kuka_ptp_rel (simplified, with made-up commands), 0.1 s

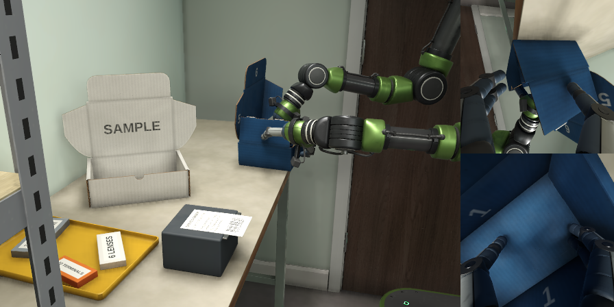R joints -22 12 91 9 -62 140, 593 -36 821, 22 -20 -95, -59 -81 3, 99, tips 0 -59 145, 12 58 147, -12 57 146. L joints 8 -10 104 69 -34 163, 551 118 881, 44 -76 -49, 89 29 35, 99, tips 0 58 146, 12 -58 147, -12 -58 147. Torso joints 616. Base. Camera 371 1319 1279, 25 -91 -33, -96 -27 0

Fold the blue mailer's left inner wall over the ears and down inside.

R: PTP_REL {A1 0.00, A2 -0.03, A3 0.06, A4 0.00, A5 -0.02, A6 0.00}
R: GRIP(83.8)
L: PTP_REL {A1 -0.79, A2 1.37, A3 -0.01, A4 -2.04, A5 -2.77, A6 -0.30}
L: GRIP(98.5)
